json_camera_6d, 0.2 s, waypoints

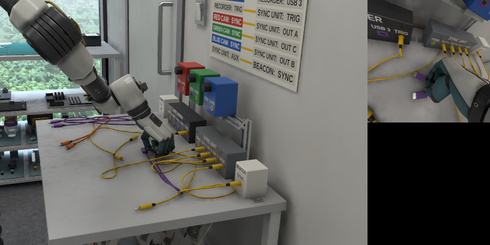R -78 96 1282, -12 88 46, 97 21 -14, 0, tips 18 36 106, 19 53 107, 7 43 71, -10 40 63, -21 40 56. Base. Camera 494, 3 -95 -31
{"arm": {"position": [-0.078, 0.096, 1.282], "rotation": [0.218, -0.429, 0.877, 0.968, 0.206, -0.140], "gripper": 0.000, "thumb": [0.018, 0.036, 0.106], "index": [0.019, 0.053, 0.107], "middle": [0.007, 0.043, 0.071], "ring": [-0.010, 0.040, 0.063], "little": [-0.021, 0.040, 0.056]}, "base": [0.000, 0.000, 0.000]}

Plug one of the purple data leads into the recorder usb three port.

{"arm": {"position": [-0.078, 0.087, 1.280], "rotation": [0.218, -0.429, 0.876, 0.968, 0.207, -0.140], "gripper": 0.000, "thumb": [0.019, 0.042, 0.103], "index": [0.020, 0.049, 0.106], "middle": [0.007, 0.043, 0.068], "ring": [-0.010, 0.041, 0.061], "little": [-0.021, 0.041, 0.055]}, "base": [0.000, 0.000, 0.000]}
